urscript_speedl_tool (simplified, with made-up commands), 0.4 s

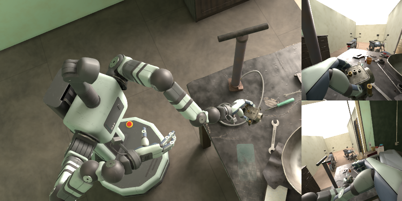R -147 1143 371, 20 43 88, 98 -2 -22, 81, tips 13 -10 103, 18 89 104, 3 90 105, -11 90 102. L 212 1557 574, 73 63 -27, -41 8 -91, 37, tips 12 -10 104, 17 -62 105, 4 -58 105, -11 -70 102. Camera 2584, -14 91 39, 99 15 0

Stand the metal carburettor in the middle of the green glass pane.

right: speedl(in_tool([0.000, 0.000, 0.000, 0.00, 0.00, 0.00]), a=5)
right: rq_move(0)
right: set_thumb([0.000, 0.000, 0.000])
right: set_index([0.000, 0.000, 0.000])
right: set_middle([0.000, 0.000, 0.000])
right: set_ring([0.000, 0.000, 0.000])
left: speedl(in_tool([0.033, 0.187, 0.043, -0.54, 0.08, 0.42]), a=5)
left: rq_move(183)
left: set_thumb([0.000, 0.000, 0.000])
left: set_index([0.000, 0.000, 0.000])
left: set_middle([0.000, 0.000, 0.000])
left: set_ring([0.000, 0.000, 0.000])
